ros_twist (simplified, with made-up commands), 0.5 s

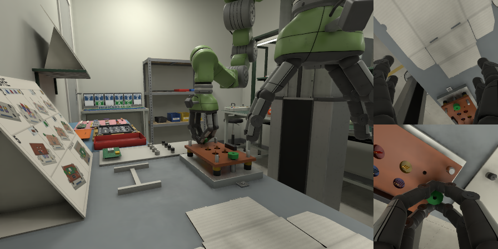R 354 -8 73, 0 0 -100, 52 -86 1, 0, tips 20 -3 146, 18 3 146, -18 2 146, -18 -4 147. L 404 398 174, 0 0 -100, 83 -56 0, 126, tips 18 74 147, 18 -74 147, -18 -74 147, -18 74 147. Base. Camera 661 585 228, -38 -91 -16, -92 39 -1

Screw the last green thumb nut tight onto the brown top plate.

right_twist: {linear: {x: -0.001, y: 0.000, z: 0.000}, angular: {x: 0.00, y: 0.00, z: -2.22}}
right_gripper: {position: 0.000}
right_thumb: {thumb_x: 0.000, thumb_y: -0.008, thumb_z: 0.004}
right_index: {index_x: 0.000, index_y: 0.006, index_z: 0.004}
right_middle: {middle_x: 0.000, middle_y: 0.008, middle_z: 0.003}
right_ring: {ring_x: 0.000, ring_y: -0.007, ring_z: 0.004}
left_twist: {linear: {x: 0.000, y: 0.000, z: 0.000}, angular: {x: 0.00, y: 0.00, z: 0.00}}
left_gripper: {position: 0.126}
left_thumb: {thumb_x: 0.000, thumb_y: 0.000, thumb_z: 0.000}
left_index: {index_x: 0.000, index_y: 0.000, index_z: 0.000}
left_middle: {middle_x: 0.000, middle_y: 0.000, middle_z: 0.000}
left_ring: {ring_x: 0.000, ring_y: 0.000, ring_z: 0.000}
cmd_vel: {linear: {x: 0.000, y: 0.000}, angular: {z: 0.000}}
